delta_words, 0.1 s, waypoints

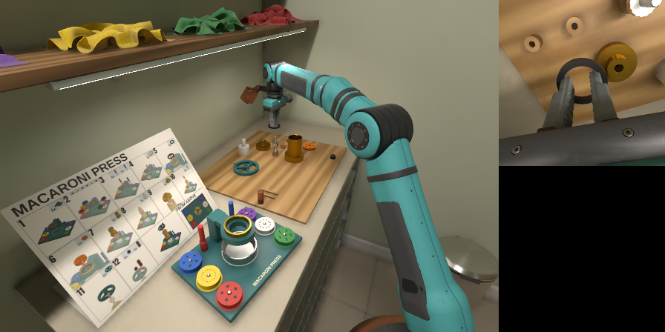R 96 443 1075, 0 100 0, -63 0 -78, 20. Camera 559, -2 52 85, 100 4 0

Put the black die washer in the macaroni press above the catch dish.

R left 16 up 16 near 70 cw 1 open 4
